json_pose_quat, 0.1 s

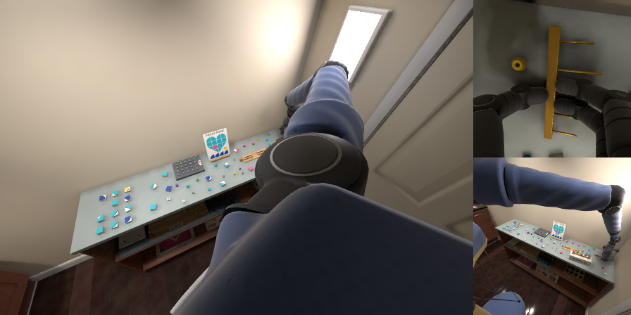R 279 -1132 7, -1 0 -100, -86 51 0, 7, tips 0 -16 159, 15 13 160, -15 13 160. Base. Head -58 48. Camera 94 -81 879, 35 -56 -75, -85 -52 0
{"arm": {"position": [0.279, -1.132, 0.007], "rotation": [0.003, 0.497, -0.868, -0.001], "gripper": 0.007, "thumb": [0.000, -0.016, 0.159], "index": [0.015, 0.013, 0.160], "middle": [-0.015, 0.013, 0.160]}, "base": [0.000, 0.000, 0.000], "head": [-1.021, 0.837]}

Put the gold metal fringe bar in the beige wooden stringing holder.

{"arm": {"position": [0.279, -1.131, 0.008], "rotation": [0.003, 0.497, -0.868, -0.002], "gripper": 0.000, "thumb": [0.000, -0.009, 0.154], "index": [0.015, 0.006, 0.157], "middle": [-0.015, 0.006, 0.157]}}
